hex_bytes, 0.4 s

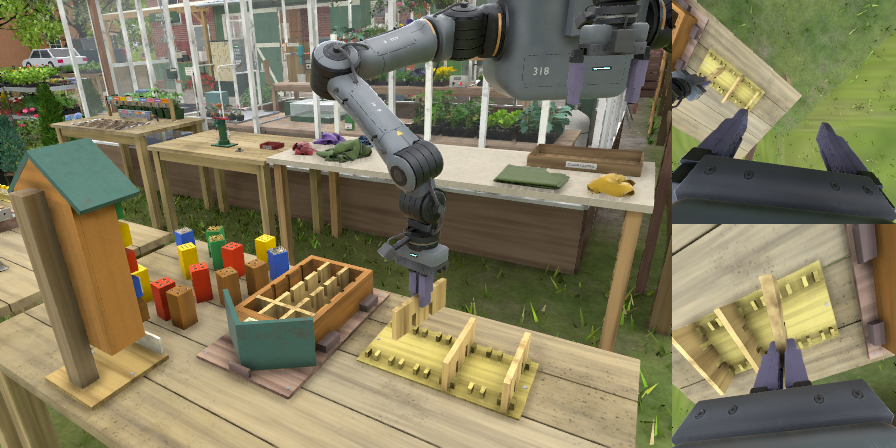R 151 513 832, 0 100 -1, -70 1 72, 10. L 485 131 883, 0 100 0, 100 0 -4, 94. Base. Camera 657, -2 38 93, 100 5 0

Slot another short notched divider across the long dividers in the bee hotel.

903ADA7267EE80ABA9FF3800800800800800800000800800800
